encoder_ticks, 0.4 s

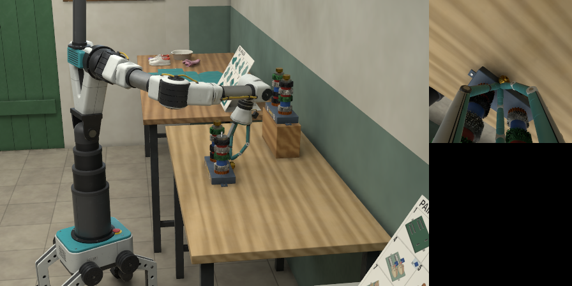R joints 65 86 -67 88 -85 96 -71, 387 -517 50, -22 11 -97, -30 -95 -4, 0, tips 0 -7 200, 5 3 200, -6 3 200. Torso joints 301. Base. Camera -896 -2324 917, 52 78 -34, 83 -55 0
2784,3030,1284,3049,1077,3136,1237,0,0,-7,200,5,3,200,-6,3,200,301,0,0,2048

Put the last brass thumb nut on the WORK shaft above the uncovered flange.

2778,3027,1280,3044,1076,3128,1233,0,0,-1,198,-3,-2,197,3,-1,197,301,0,0,2048
